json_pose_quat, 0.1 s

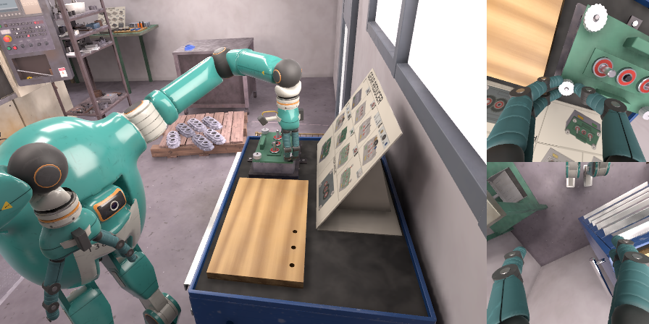R 367 -149 1074, 0 0 -100, 0 100 0, 126, tips 0 -75 146, 12 74 147, -12 74 147. L 418 444 1040, 0 0 -100, -68 74 0, 15, tips 0 17 145, 12 -15 146, -12 -16 147. Base. Camera 842 -281 1534, -54 66 -52, 80 59 -8
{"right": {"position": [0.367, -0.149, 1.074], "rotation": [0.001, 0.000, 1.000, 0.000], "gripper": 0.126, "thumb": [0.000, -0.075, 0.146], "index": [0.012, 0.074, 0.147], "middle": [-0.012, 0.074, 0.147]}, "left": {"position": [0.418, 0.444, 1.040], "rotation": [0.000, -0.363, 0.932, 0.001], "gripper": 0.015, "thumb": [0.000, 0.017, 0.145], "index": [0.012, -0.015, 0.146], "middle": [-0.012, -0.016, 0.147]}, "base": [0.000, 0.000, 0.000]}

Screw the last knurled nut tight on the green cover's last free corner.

{"right": {"position": [0.367, -0.149, 1.073]}, "left": {"position": [0.419, 0.445, 1.040], "rotation": [0.000, -0.153, 0.988, 0.001], "gripper": 0.001, "thumb": [0.000, 0.004, 0.141], "index": [0.012, -0.008, 0.143], "middle": [-0.012, -0.005, 0.143]}}
